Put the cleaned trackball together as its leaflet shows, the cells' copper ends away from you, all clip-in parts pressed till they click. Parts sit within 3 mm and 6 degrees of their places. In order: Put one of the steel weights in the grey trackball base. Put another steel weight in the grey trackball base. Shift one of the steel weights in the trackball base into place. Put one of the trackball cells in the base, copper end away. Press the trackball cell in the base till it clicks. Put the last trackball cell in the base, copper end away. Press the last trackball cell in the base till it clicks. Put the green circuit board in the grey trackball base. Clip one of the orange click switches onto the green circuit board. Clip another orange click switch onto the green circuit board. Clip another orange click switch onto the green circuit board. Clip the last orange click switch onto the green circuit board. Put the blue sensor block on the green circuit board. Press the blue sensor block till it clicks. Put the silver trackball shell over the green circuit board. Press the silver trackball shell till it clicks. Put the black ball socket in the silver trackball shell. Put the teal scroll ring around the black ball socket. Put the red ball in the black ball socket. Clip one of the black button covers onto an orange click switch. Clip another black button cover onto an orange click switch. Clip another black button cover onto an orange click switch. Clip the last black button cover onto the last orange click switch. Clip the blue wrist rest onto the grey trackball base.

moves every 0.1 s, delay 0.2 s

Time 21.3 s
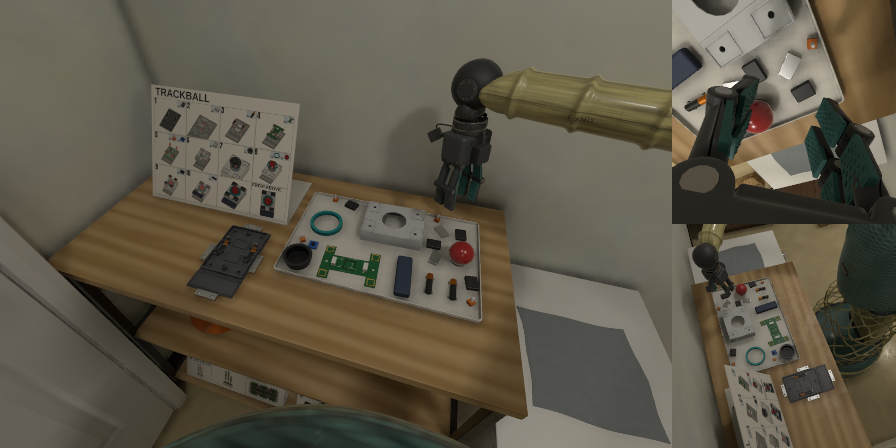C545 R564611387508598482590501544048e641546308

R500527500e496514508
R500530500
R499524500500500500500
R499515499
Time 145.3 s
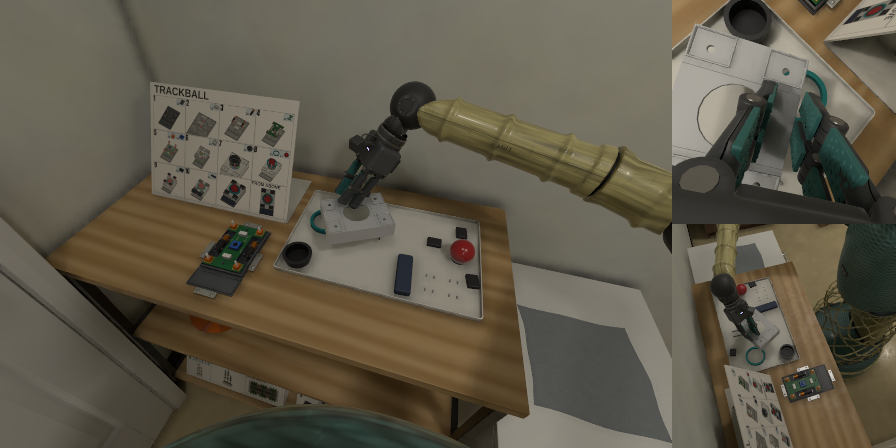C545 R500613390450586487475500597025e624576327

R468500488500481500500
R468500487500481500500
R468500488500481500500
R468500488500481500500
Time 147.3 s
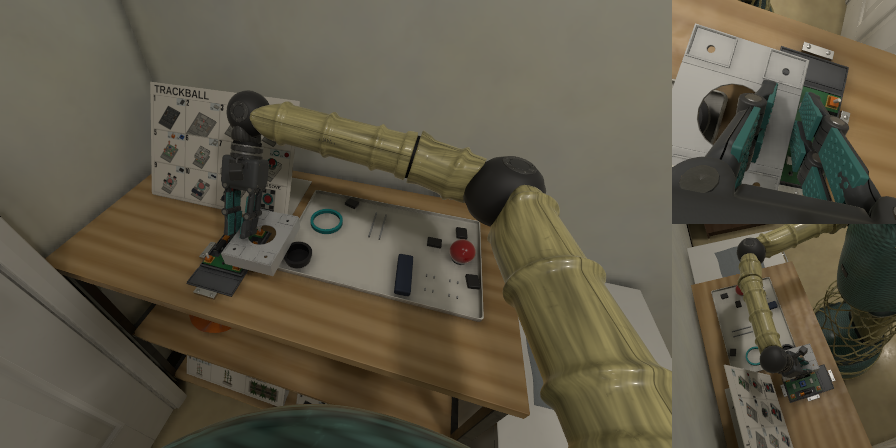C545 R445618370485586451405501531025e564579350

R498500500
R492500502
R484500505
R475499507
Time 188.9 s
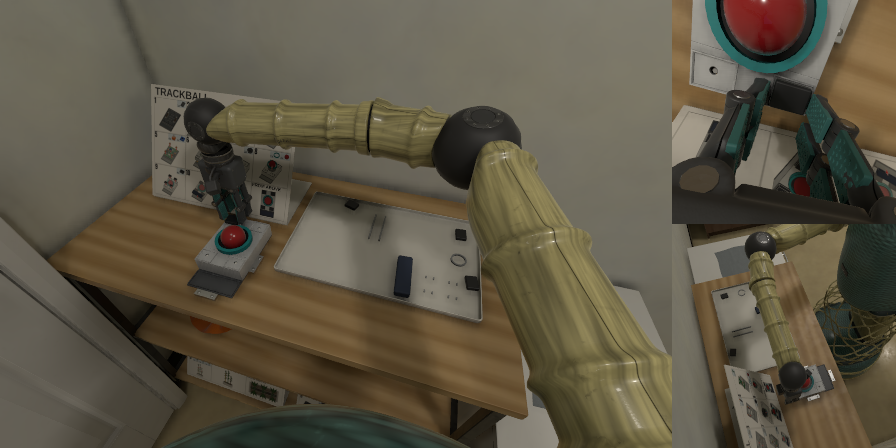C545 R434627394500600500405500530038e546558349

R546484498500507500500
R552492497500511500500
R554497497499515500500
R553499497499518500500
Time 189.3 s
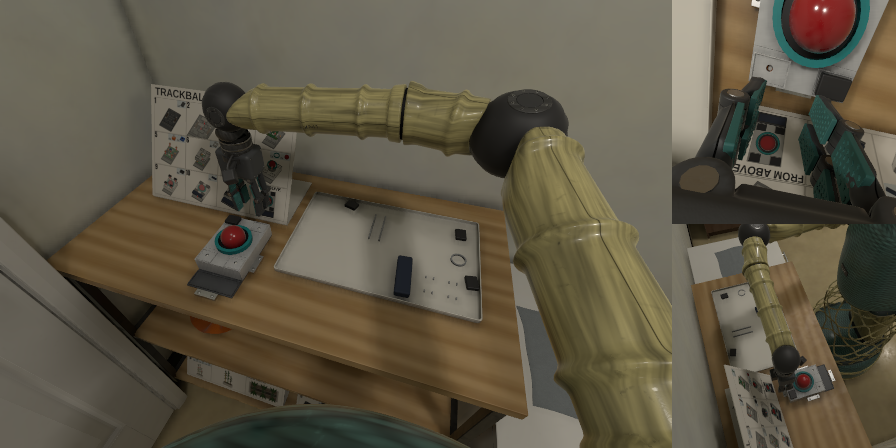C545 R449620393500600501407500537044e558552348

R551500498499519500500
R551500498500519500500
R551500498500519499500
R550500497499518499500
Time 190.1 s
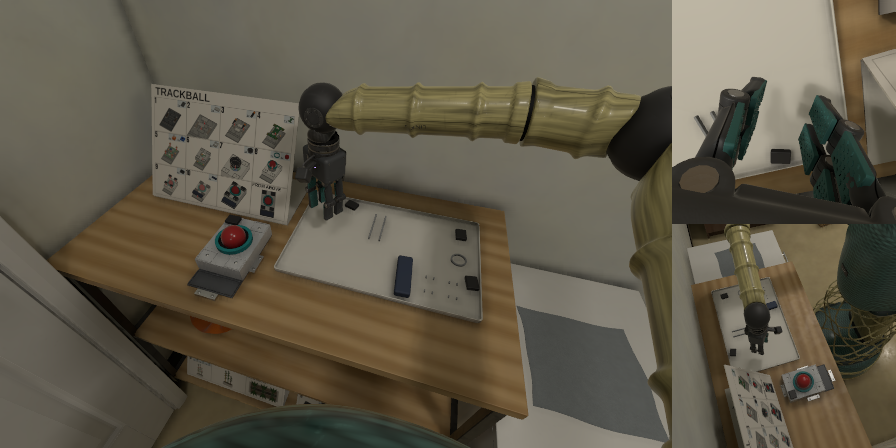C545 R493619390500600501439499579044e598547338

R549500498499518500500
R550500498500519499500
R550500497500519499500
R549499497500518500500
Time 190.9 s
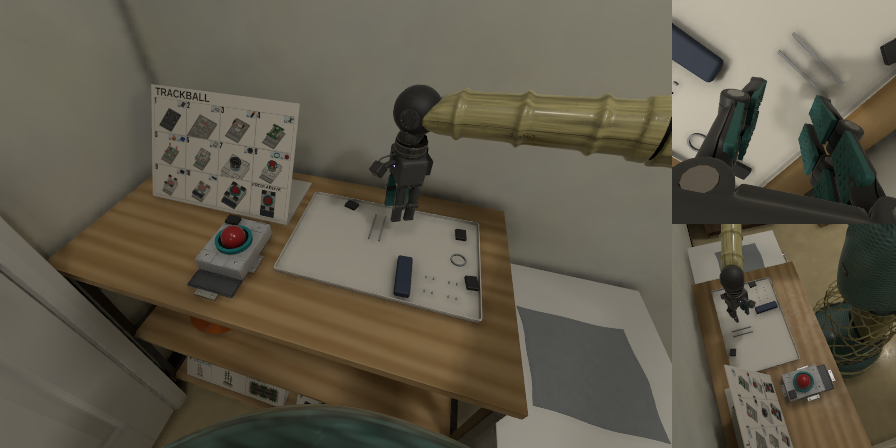C545 R536619388500600501490500600044e630545318

R551502497500516499500
R551506498500513500500
R544513498500509500500
R534519498500505500500
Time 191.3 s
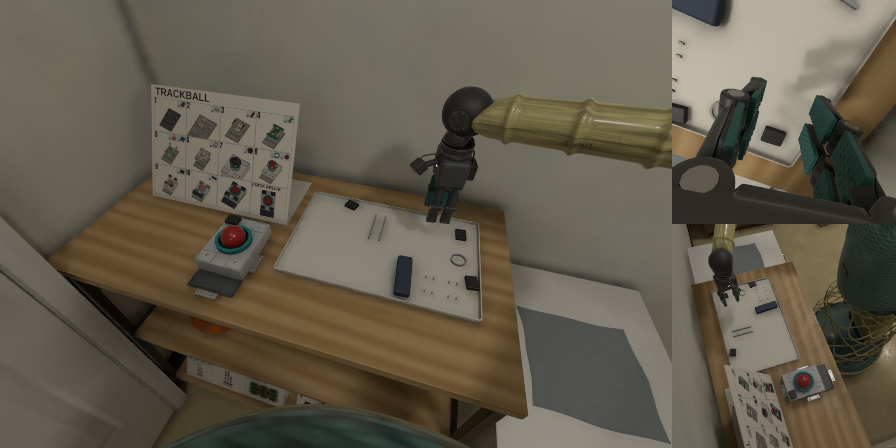C545 R561620386500600501517499598044e646547302

R519520499
R508516500
R501509500500500499500
hold
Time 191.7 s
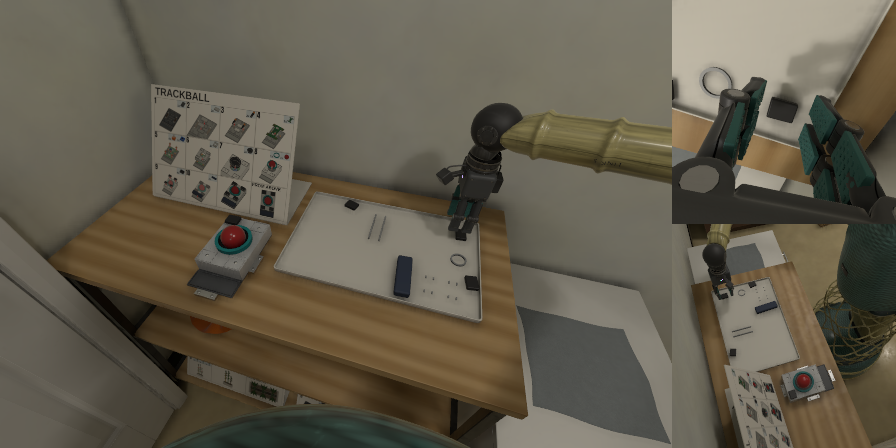C545 R571627385500600501522499598044e651550297

R499500499
hold
hold
hold
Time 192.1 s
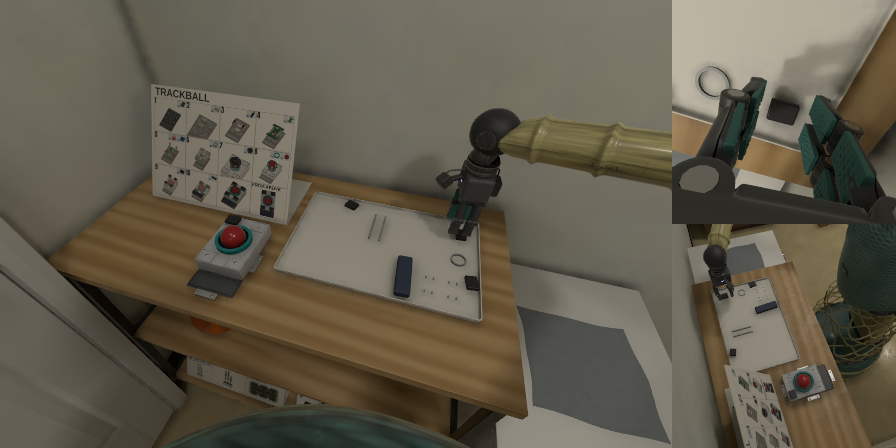C545 R571629385501600501522499598044e651551297

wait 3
R499500501
hold
R499499500
hold
R499500500
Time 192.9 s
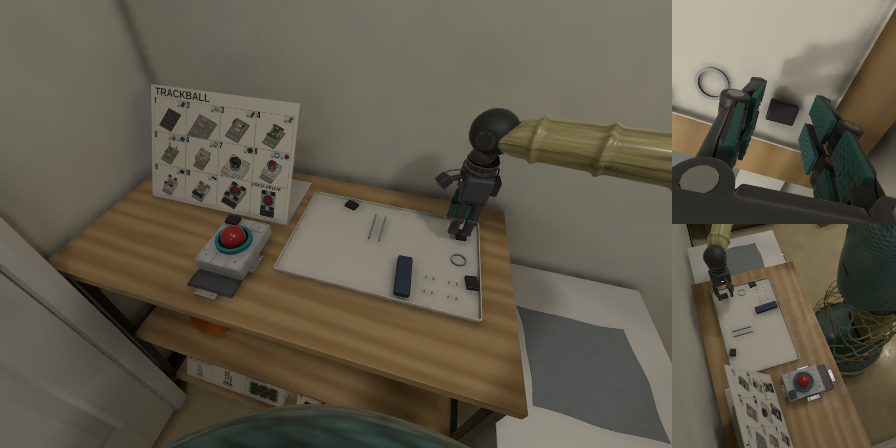C545 R571629385501600501522499598044e651551298

R499507501
R499515502
R500518502e499510504
R500515501e500511503
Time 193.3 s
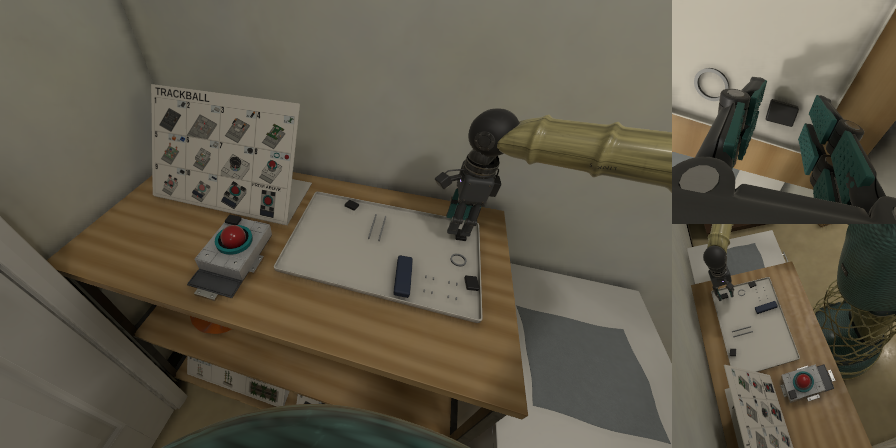C545 R570630386501600501522499598044e651551298

R500509500
hold
hold
R499499500500501500481
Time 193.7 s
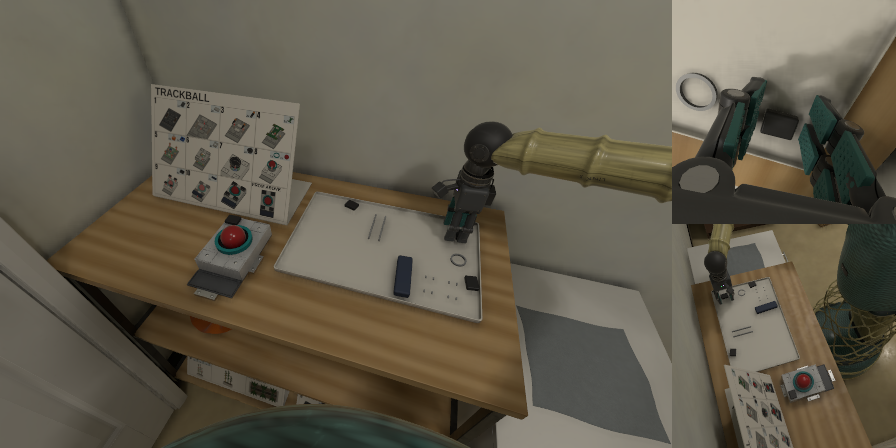C545 R570636386501600501522499598044e651555299

hold
R499500500500500500500
hold
hold
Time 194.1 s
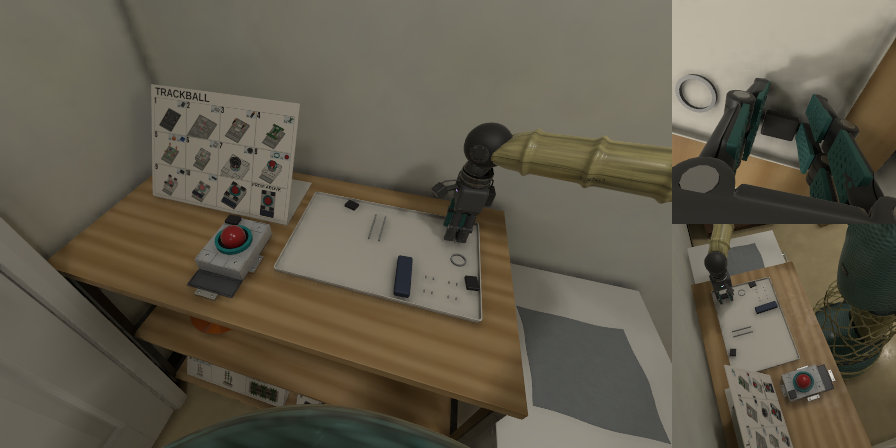C545 R570636386501600501523499597033e651555299

hold
R497492499
R490483497
R475479494500497500500
R460482490500494500500
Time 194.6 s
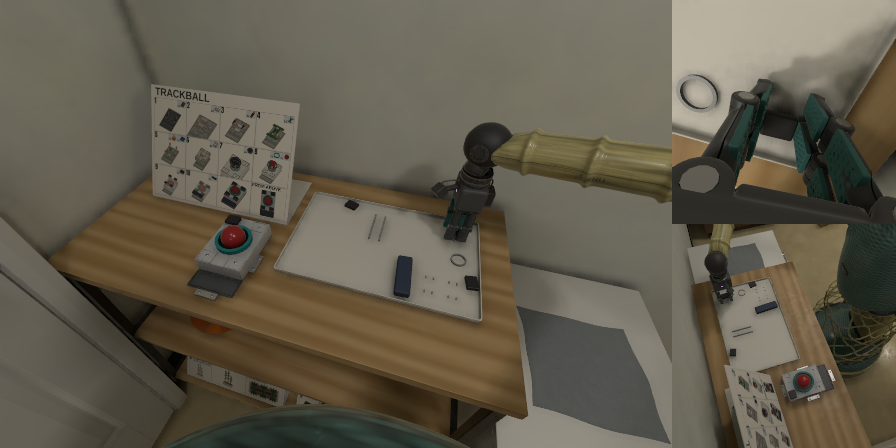C545 R570635386501600501522499597033e651555299

R450488488499490499500
R447493487499486500500e477496524
R447496487500483500500
R449497487500481500500
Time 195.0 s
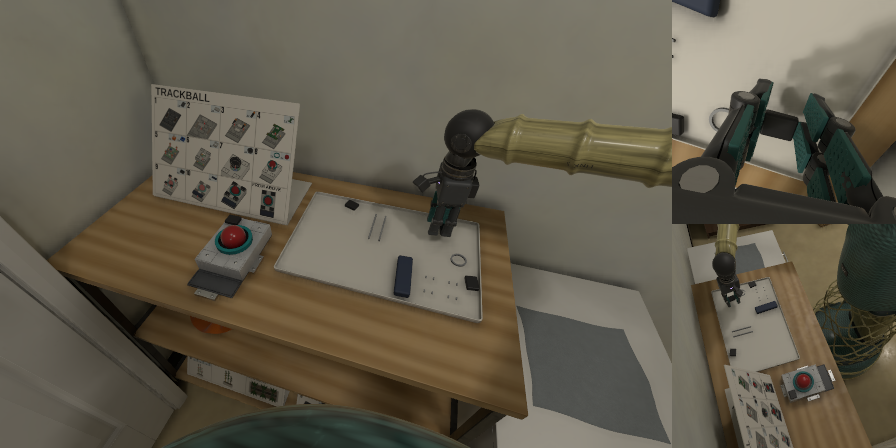C545 R555628382501600501514499599033e645549305

R451497487500481500500
R451497488499481501500
R450497488499480501500e472501523
R451497488500481500500e470502523
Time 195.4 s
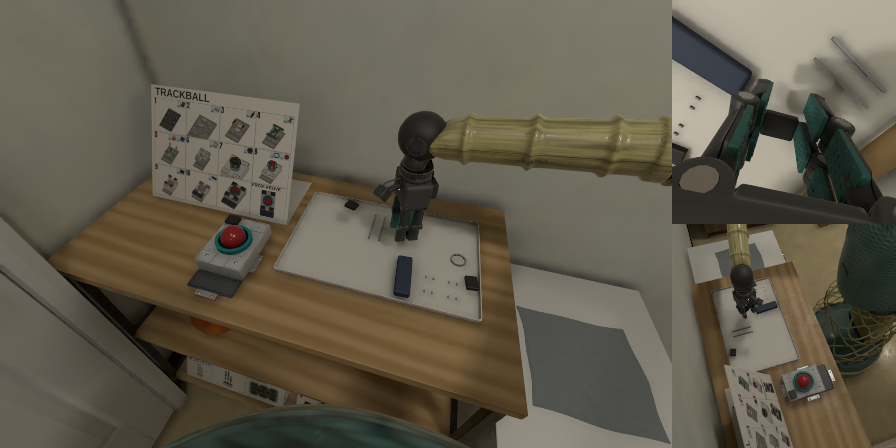C545 R530626376501600501484499599033e631547318

R451497487500481500500
R450496488500481500500
R450497488500481500500
R451497488500481501500
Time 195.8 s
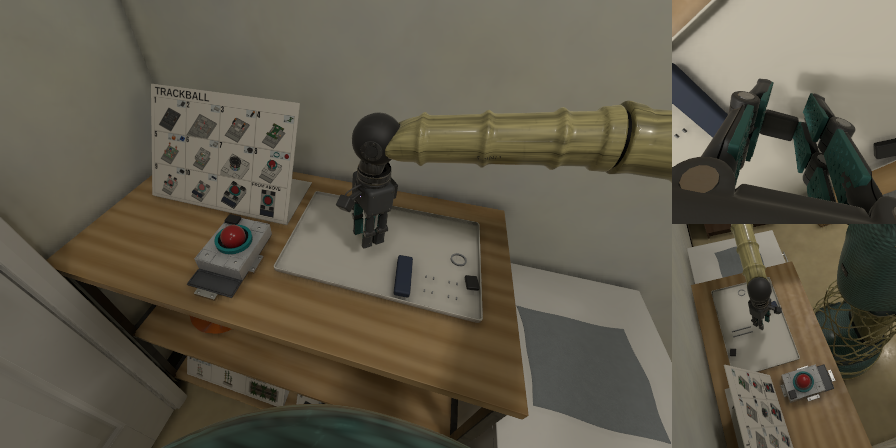C545 R512625372501600500459500591033e621547325

R451497487500480501500
R452497487500481500500e461503519
R451497488500481500500
R450497488500481500500
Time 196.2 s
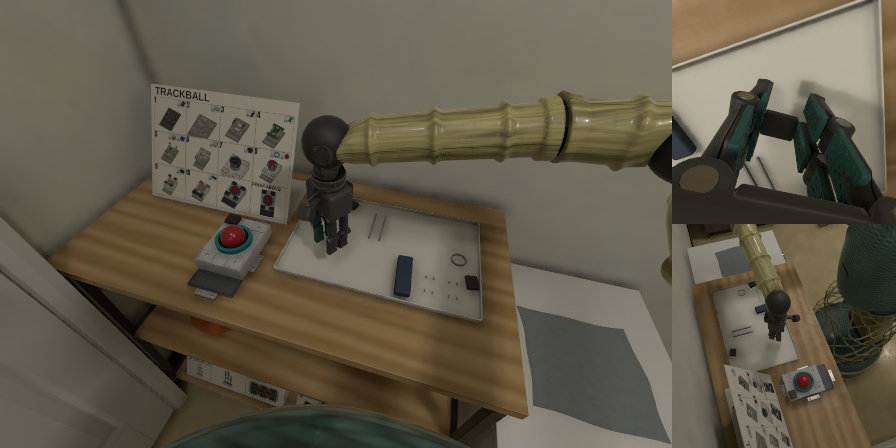C545 R490624367501600501435500576033e604546334

R450497487500481501500
R451497487500481501500
R449497487500482500500
R447498487500484500500
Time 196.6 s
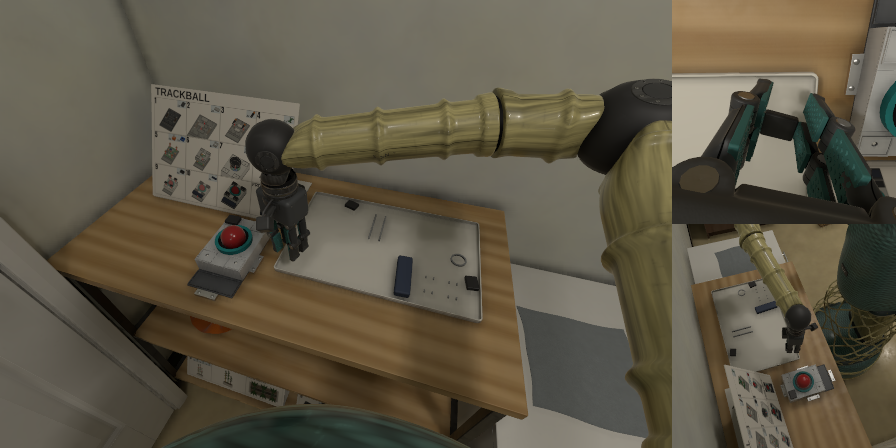C545 R467623361501600501414501551033e582547343

R451500488500488500500
R460503489500493501500
R474506493500497501500
R485508497e487509503
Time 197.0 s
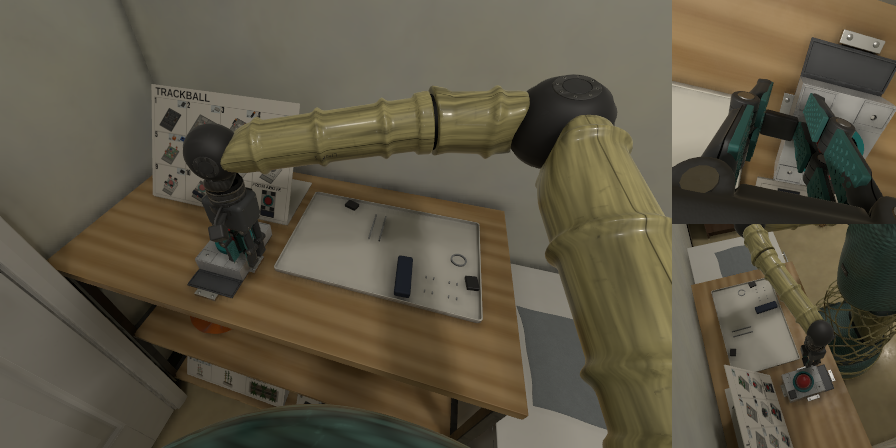C545 R445622356502600500405502532033e562548347

R494505499
hold
hold
R500500499
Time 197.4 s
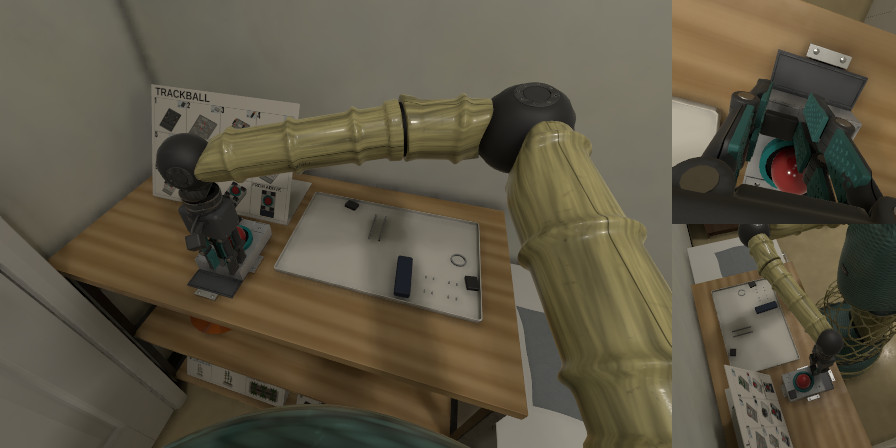C545 R439625354501600500405501531033e558550348

hold
hold
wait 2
R500505500
R501510500
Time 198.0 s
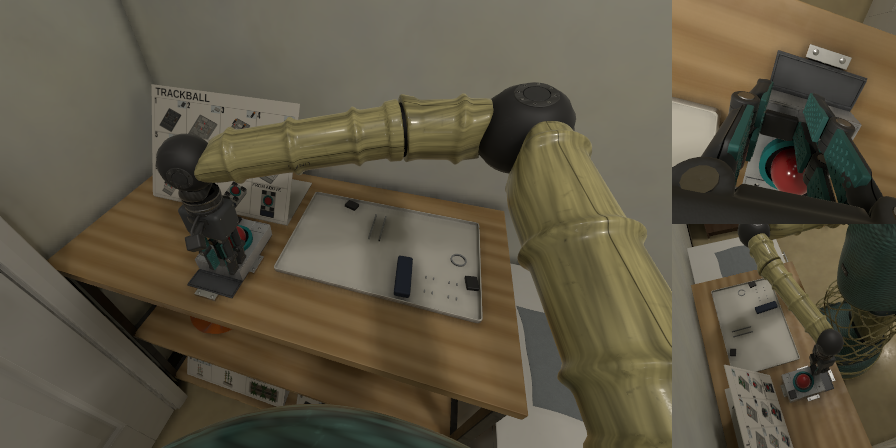C545 R439625354501600500405501531033e558550348

R501512500
R500511500
R500513501
R500516501
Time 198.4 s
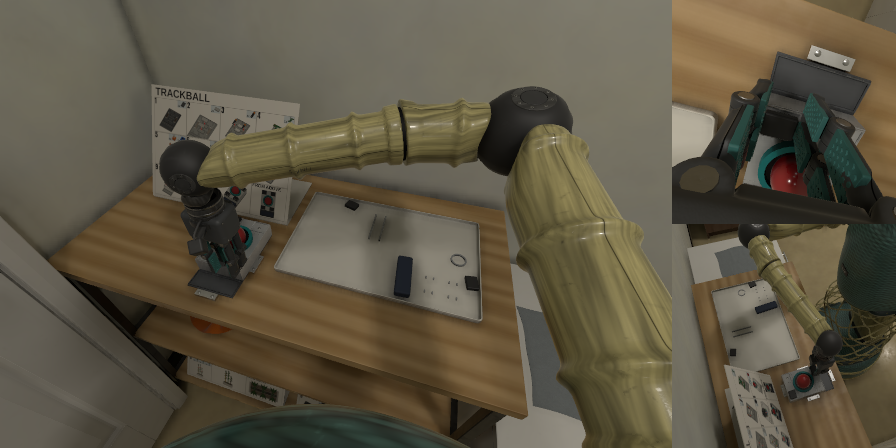C545 R439628354500600501405500531033e558551348

R501516502
R501514502
R501510502
R501506502
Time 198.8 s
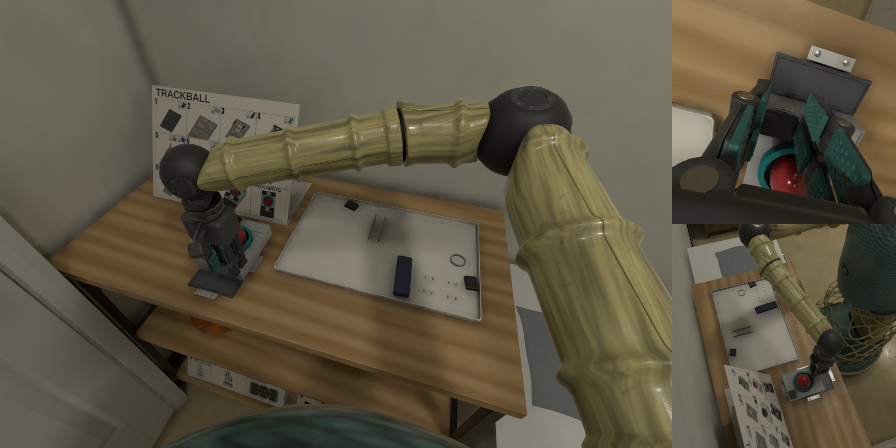C545 R439628355500600502405500531033e558551349

hold
hold
R500500500500500500500
hold
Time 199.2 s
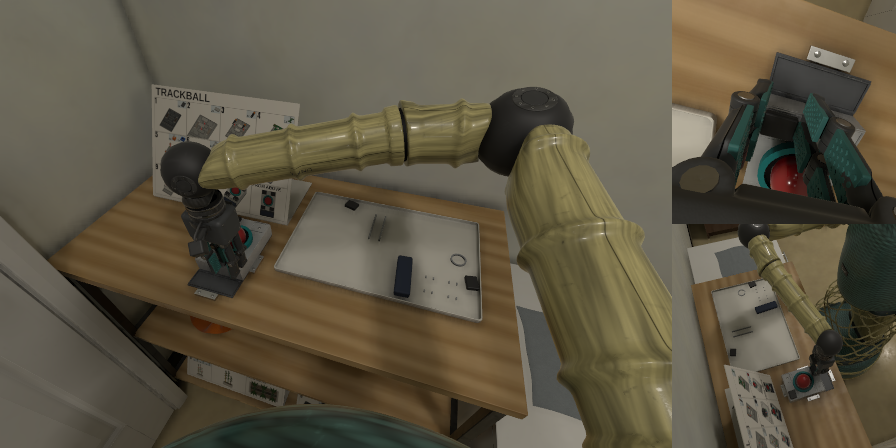C545 R439628354500600501405500531033e559552348

hold
hold
R500500501500500499510
R500500501500500499505
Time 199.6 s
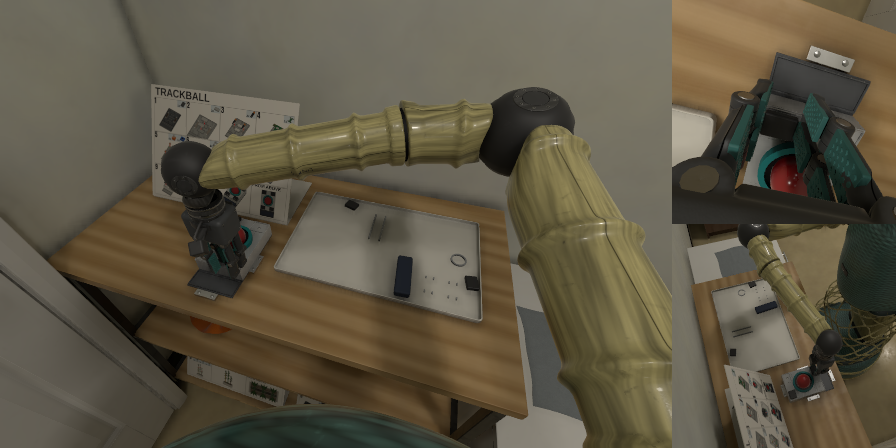C545 R439628354499600500405499531033e559552348

R500501500
hold
hold
R501495501
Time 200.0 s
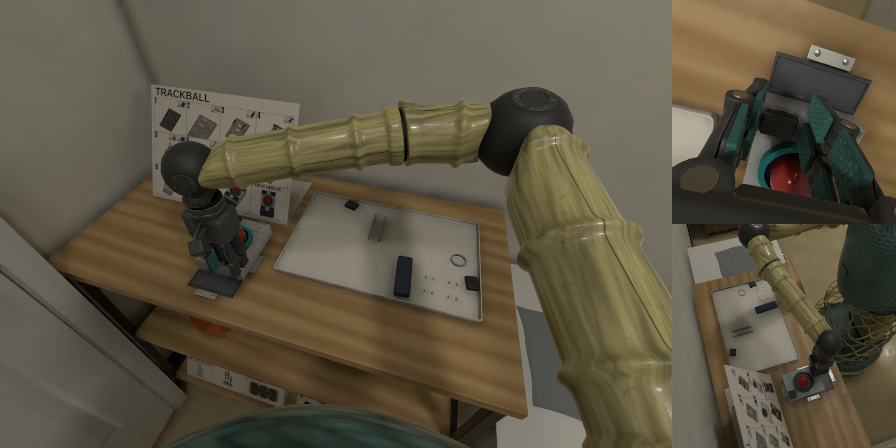C545 R439628354500600500405500531038e559552348

R502489503
R508480508
R516472514500500500506
R526474522500502500500
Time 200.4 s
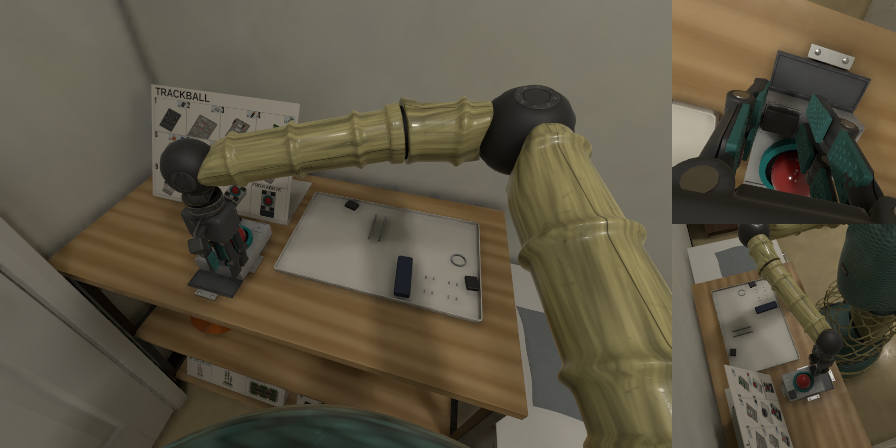C545 R440625355500600500405500531038e560549347

R534483529500504499500
R538493534500505499500
R538498534500505500500
R539500534500506500500
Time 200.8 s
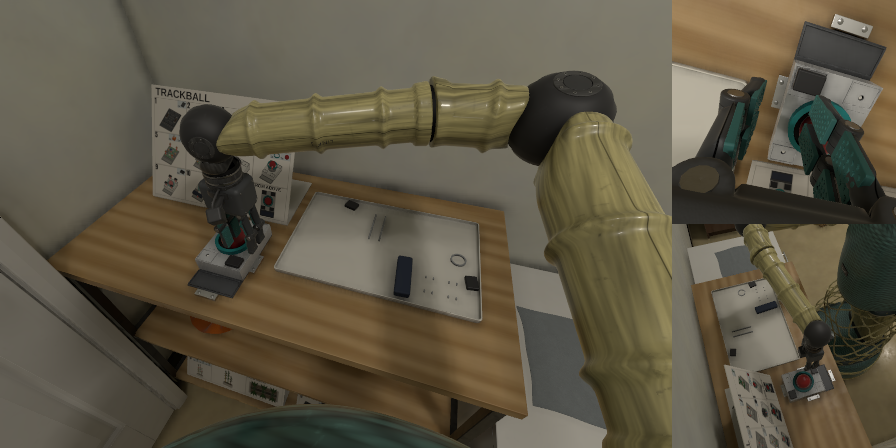C545 R450616364501600501406500533044e569546346

R539500534500507500500
R539500534500506500500
R539500534500506500500e526506494
R540500535500506500500e524506494
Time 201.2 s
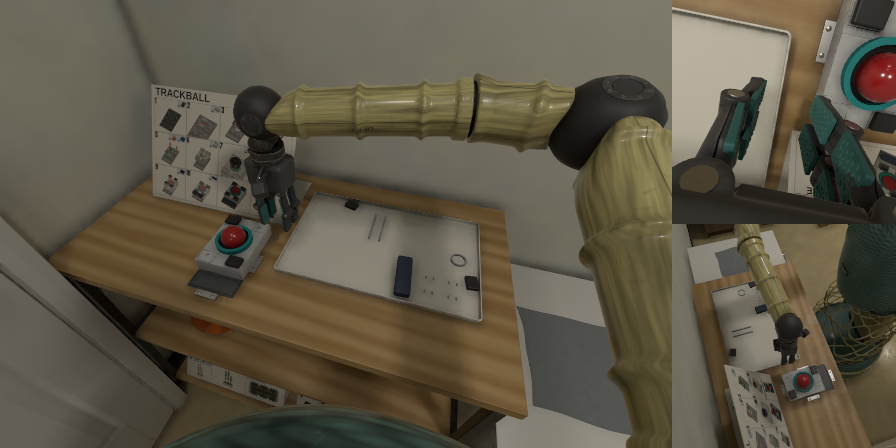C545 R469616380500600500410500543044e585547342

R539500534500506499500e521505494
R539500534501506499500
R538502534501506500500
R537507533501506500500
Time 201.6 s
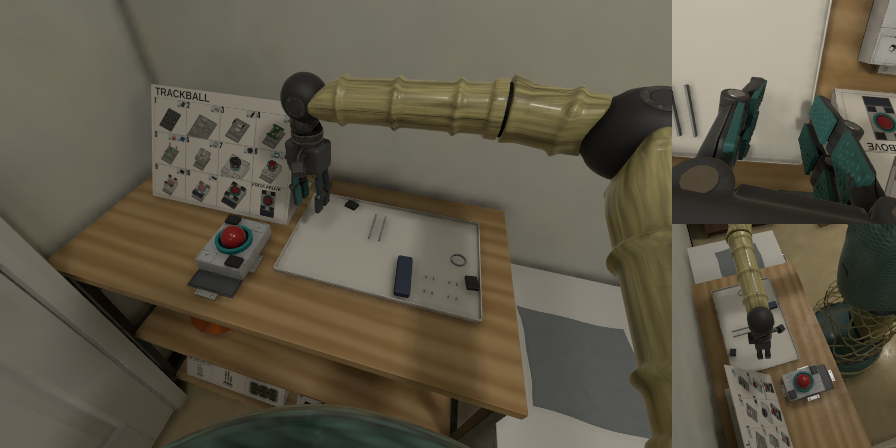C545 R484615393500600500413500549044e592549340

R535514531500505499500
R526522523
R516528515501501500500
R508525507
